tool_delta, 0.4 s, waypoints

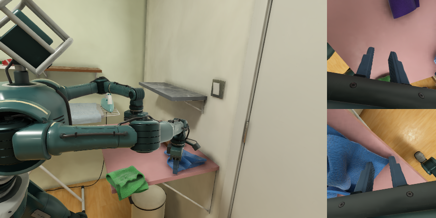R 88 475 746, 1 100 0, -21 0 -98, 28. L -117 375 877, 0 100 0, 96 0 -28, 28. Base. Camera 490, 2 26 97, 100 -7 0

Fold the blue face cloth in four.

R501502492498500506499 L500500500 B500500500
